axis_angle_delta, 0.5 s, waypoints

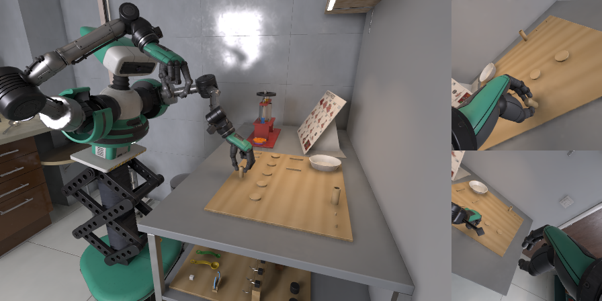R 469 -238 351, 6 0 -100, 100 1 6, 27, tips 14 26 124, 24 68 125, 7 68 125, -10 40 66, -22 39 60. L 608 -19 46, 1 0 -100, -100 0 -1, 18, tips 15 -31 125, 24 -65 126, 6 -64 126, -10 -40 66, -22 -39 60. Base. Camera 824 -885 447, -29 89 -35, 95 31 0

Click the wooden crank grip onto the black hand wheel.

right position: 0.0 0.0 0.0; gripper: 2.7; thumb: 0.0 0.1 0.0; middle: 0.0 0.0 0.0; ring: 0.0 0.0 0.0; little: 0.0 0.0 0.0
left position: 0.0 0.0 0.0; gripper: 0.0; thumb: 0.1 -1.2 -0.4; index: -0.1 0.7 -0.2; middle: 0.0 0.5 -0.3; ring: 0.0 0.0 -0.2; little: 0.1 0.0 -0.2
base: 0.0 0.0 0.0
